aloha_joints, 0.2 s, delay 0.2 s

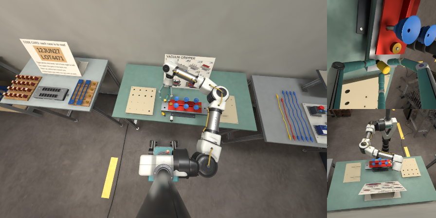R joints 100 22 -91 84 125 -99 -90, 516 -14 106, -51 13 -85, -76 40 52, 33, tips 0 -23 199, 20 11 199, -20 12 199. Torso joints 296. Base. Camera 104 -5 955, 36 1 -93, 1 -100 0
[1.739, 0.391, -1.582, 1.459, 2.190, -1.730, -1.570, 0.19, 0.000, -0.023, 0.199, 0.020, 0.011, 0.199, -0.020, 0.012, 0.199, 0.296, 0.000, 0.000, 0.000]

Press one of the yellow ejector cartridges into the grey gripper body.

[1.815, 0.444, -1.588, 1.661, 2.084, -1.646, -1.452, 0.19, 0.000, -0.022, 0.199, 0.020, 0.012, 0.199, -0.020, 0.012, 0.199, 0.296, 0.000, 0.000, 0.000]
